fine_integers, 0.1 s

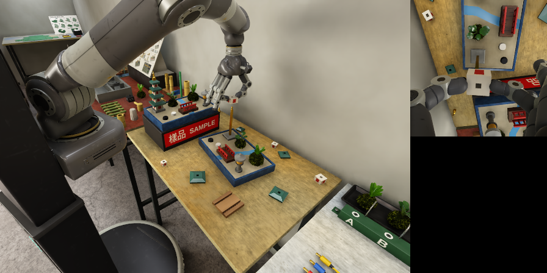R 564 -250 222, -3 -6 -100, -85 53 -1, 32, tips 0 -29 158, 30 96 176, 0 26 160, -30 97 176. Base. Camera -175 -585 581, 70 44 -56, 54 -84 0
56360,-25039,22234,14976,-27007,597,3159,0,-2867,15791,3035,9571,17625,0,2622,15964,-3034,9707,17577,0,0,0

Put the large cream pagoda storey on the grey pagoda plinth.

56729,-25164,21004,15230,-26878,769,1674,0,-2644,15699,3034,9613,17567,0,2077,15780,-3034,9740,17559,4,-1,-3
